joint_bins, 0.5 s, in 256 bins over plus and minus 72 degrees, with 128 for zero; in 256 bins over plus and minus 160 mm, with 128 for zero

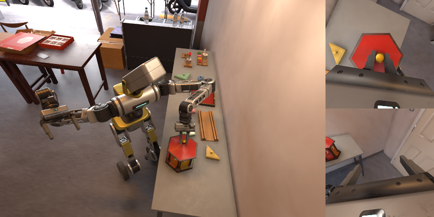R joints 117 129 -39 125 -56 91 -19, 179 -426 404, 90 8 -43, 26 -89 37, 110. L joints 109 48 -91 123 -93 72 46, 432 100 208, 43 -27 -86, -53 -85 0, 25. Torso joints 358. Base. Camera 804 -353 1071, -55 42 -72, 57 82 4

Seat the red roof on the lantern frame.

128 128 128 128 128 128 128 255 127 128 127 128 127 127 128 97 128 128 128 128
